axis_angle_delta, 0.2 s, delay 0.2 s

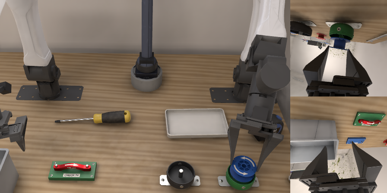R 373 -304 915, 36 14 -92, -28 96 4, 75. L 369 226 875, 78 -27 -57, 33 95 0, 54. Camera 799 7 1472, -73 -1 -68, -2 100 0

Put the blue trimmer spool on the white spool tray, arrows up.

right position: 0.0 0.0 0.0
left position: -2.5 -1.0 2.6; rotation: 0.06 -0.09 -0.99 11.4; gripper: 5.0
